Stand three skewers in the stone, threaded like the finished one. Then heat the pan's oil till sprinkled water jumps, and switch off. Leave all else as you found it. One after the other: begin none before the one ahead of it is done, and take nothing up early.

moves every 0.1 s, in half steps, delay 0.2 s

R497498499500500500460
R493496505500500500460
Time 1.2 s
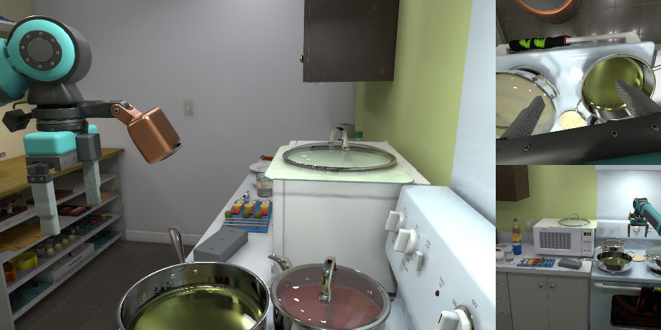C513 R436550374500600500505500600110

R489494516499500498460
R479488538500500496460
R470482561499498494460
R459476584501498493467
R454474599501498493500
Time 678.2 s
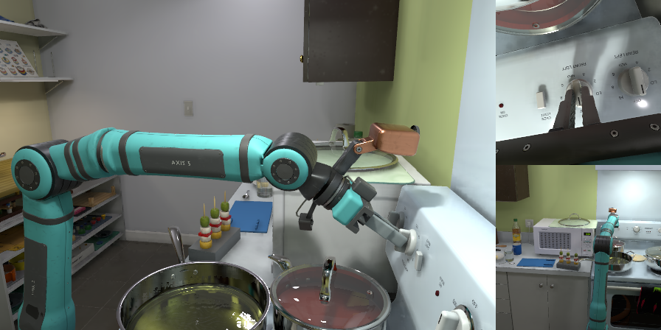C513 R566569391580558485519500598011

hold
hold
R496498502
hold
hold
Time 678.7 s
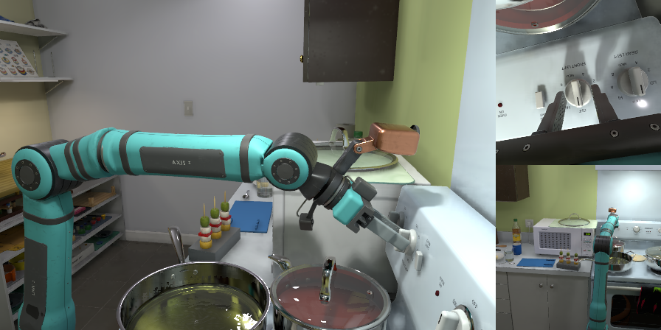C513 R566569391581557484518501598040

R492496501
R480494504
R462490508
R440486513
R422484517501500502500
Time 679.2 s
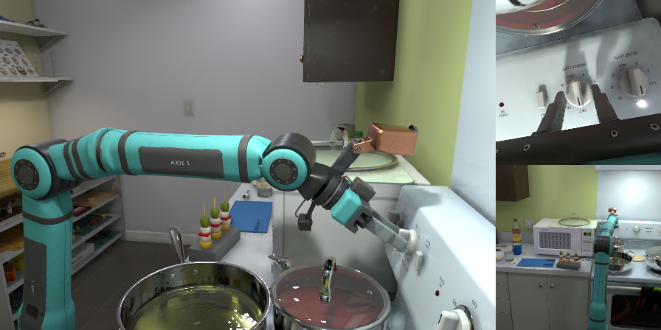C513 R565569392581557484518501598040

R407482522502500504500
R395482525502502505500
R386480529501502508500
R378480530501504508500
R376478531501504508500
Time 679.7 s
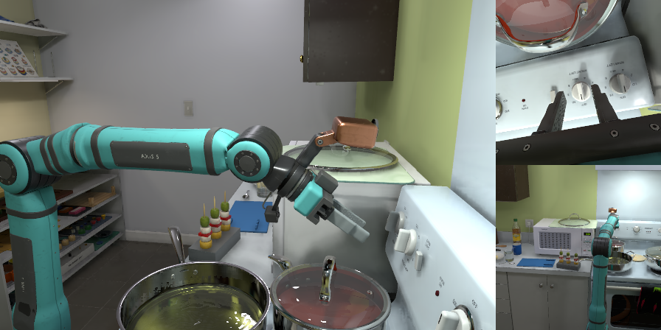C513 R546566395579559484519501598040

R376480531503504507500
R377478533504502509500
R378480535502502510500
R378478541503504512500
R381478548503506512500
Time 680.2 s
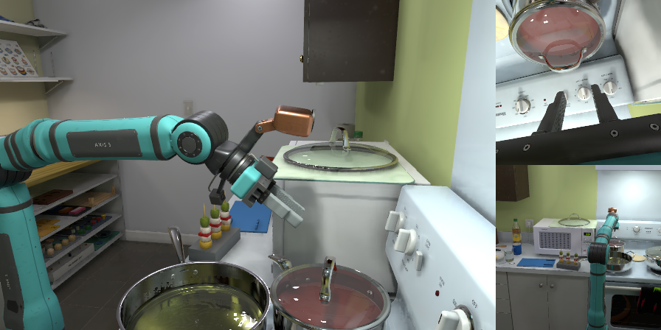C513 R521562402576563483521500598040

R385476557504506514500
R391476564505506515500
R396474572505506517500
R401474579506508519500
R407472585506508519500
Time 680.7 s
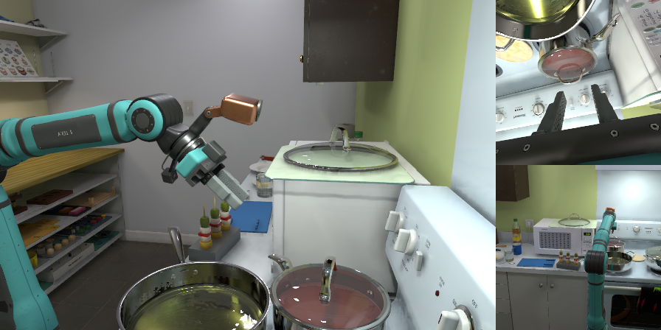C513 R493557414568571482525500597040

R412472592507508521500
R415472595507508521500
R420474595507508521500
R427476587506506519500
R440480572506504515500
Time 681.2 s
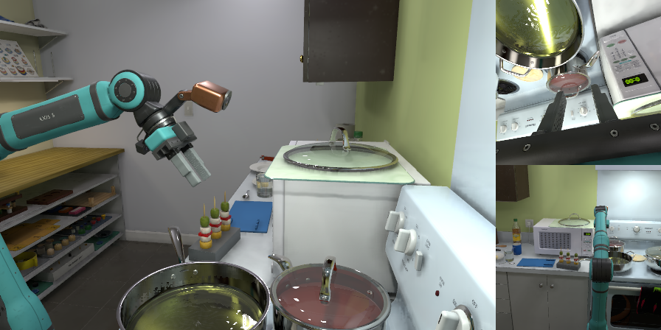C513 R473551434556581482532500595040

R457484552505504511500
R474490531
hold
hold
hold
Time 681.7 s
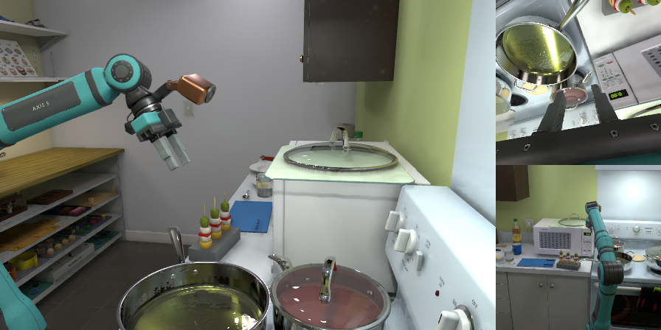C513 R462547446548586482536500593040

hold
hold
hold
R500500500
hold
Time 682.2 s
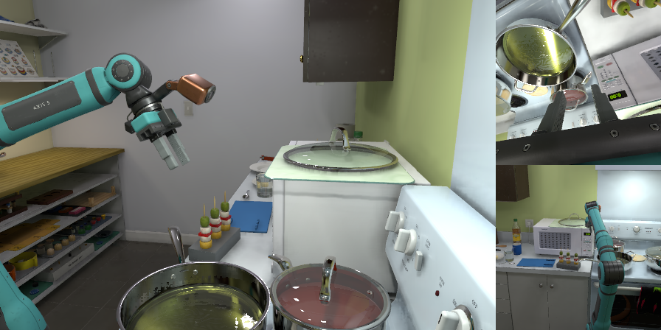C513 R462548446547586482535500594040

hold
hold
R498498501501496502500
R498498501501492506500
R497500503502484510500
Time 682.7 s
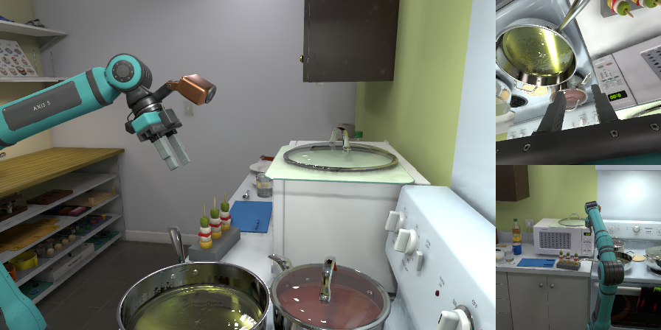C513 R462548446547586482535500594040

R497500503501478513500
R495500504503470516500
R493500505502466519500
R495500504503464521500
R495500504503464521500
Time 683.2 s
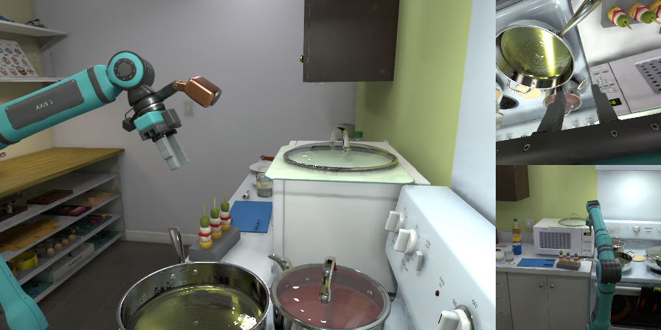C513 R462548447541591491520501598040

R495500502504466518500
R493500503503470516500
R495500502501478513500
R495498502501486508500
R496498502502492504500
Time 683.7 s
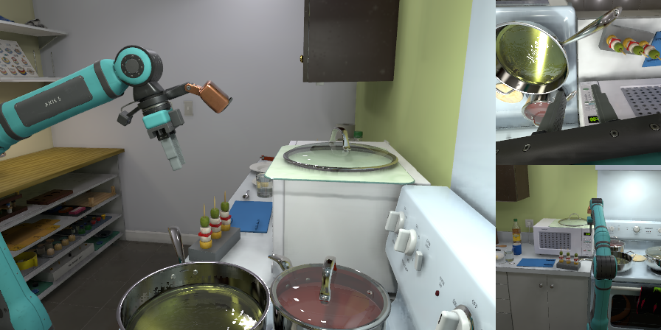C513 R461549448529596501494500600040

R496498500
hold
hold
hold
hold
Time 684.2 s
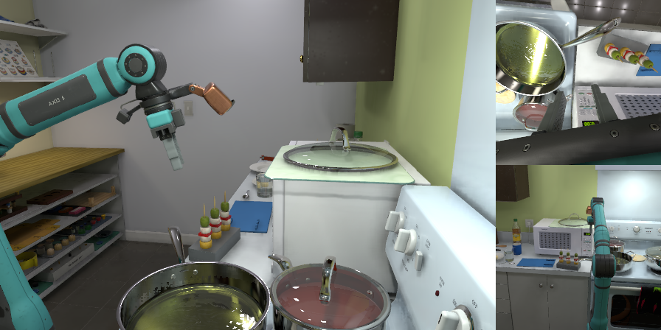C513 R461549448526596504488499599040

R496498500
hold
hold
hold
hold
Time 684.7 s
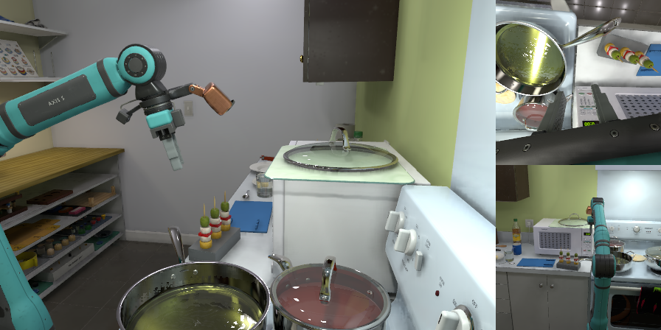C513 R460549448526596504489499599040

hold
hold
hold
hold
hold
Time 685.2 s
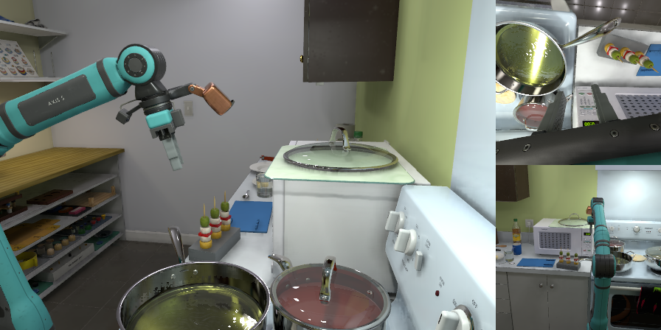C513 R460549448526596504489499599040

hold
hold
hold
hold
hold
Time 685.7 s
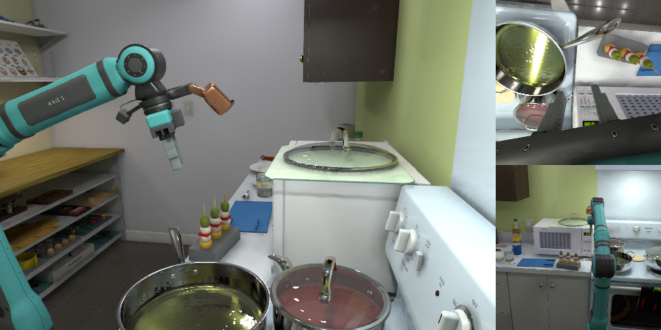C513 R460549448526596504489499599040

hold
hold
hold
hold
hold
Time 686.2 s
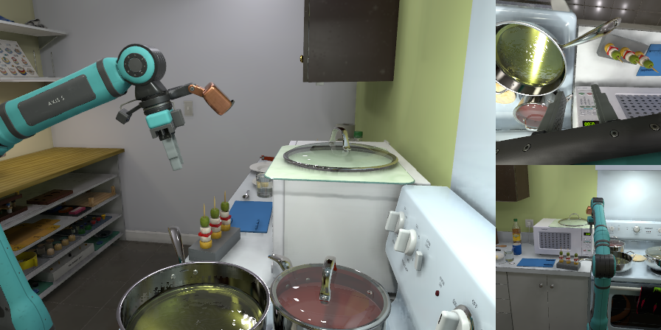C513 R460549448526596503489499599040

done
